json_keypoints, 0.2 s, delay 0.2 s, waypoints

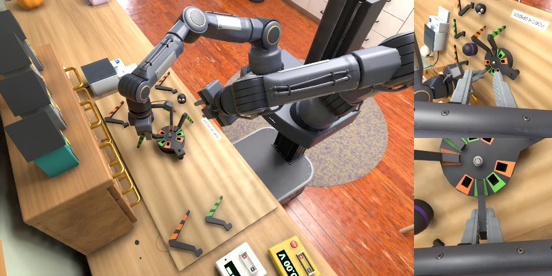R 659 -67 77, 0 0 -100, 37 93 1, 9. L 515 67 259, 13 -66 -74, -23 70 -67, 30. Base. Camera 769 497 821, -31 -49 -82, -85 53 0
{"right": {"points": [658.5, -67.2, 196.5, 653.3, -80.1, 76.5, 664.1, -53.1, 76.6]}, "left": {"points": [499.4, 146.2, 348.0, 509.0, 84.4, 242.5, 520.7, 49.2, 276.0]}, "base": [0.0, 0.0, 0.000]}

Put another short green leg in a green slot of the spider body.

{"right": {"points": [658.1, -66.9, 193.2, 654.5, -76.0, 73.1, 662.1, -57.2, 73.2]}, "left": {"points": [499.2, 145.9, 347.9, 508.8, 84.2, 242.4, 520.4, 49.0, 275.9]}, "base": [-0.2, -0.1, 0.000]}
